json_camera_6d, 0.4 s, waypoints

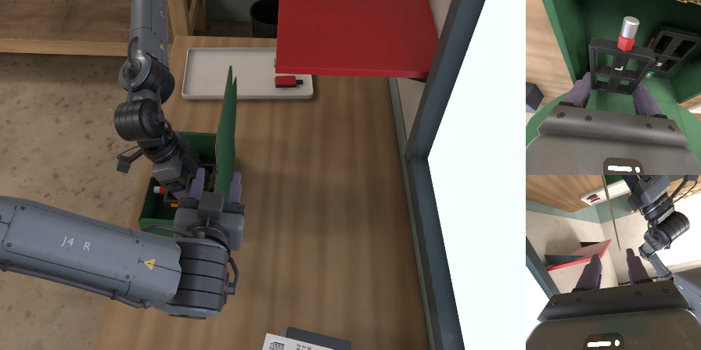R -70 10 832, 6 -63 78, -99 -11 -2, 45. L -131 29 1071, 41 60 69, 8 -77 63, 71. Base. Camera 937, 0 -64 -77
{"right": {"position": [-0.070, 0.010, 0.832], "rotation": [-0.099, 0.772, 0.628, -0.993, -0.113, -0.018], "gripper": 0.045}, "left": {"position": [-0.131, 0.029, 1.071], "rotation": [-0.910, 0.202, 0.361, 0.079, -0.772, 0.631], "gripper": 0.071}, "base": [0.000, 0.000, 0.000]}

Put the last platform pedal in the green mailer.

{"right": {"position": [-0.070, 0.010, 0.832], "rotation": [-0.100, 0.772, 0.627, -0.993, -0.113, -0.018], "gripper": 0.045}, "left": {"position": [-0.131, 0.071, 1.122], "rotation": [-0.911, 0.200, 0.360, 0.081, -0.771, 0.632], "gripper": 0.064}, "base": [0.000, 0.000, 0.000]}
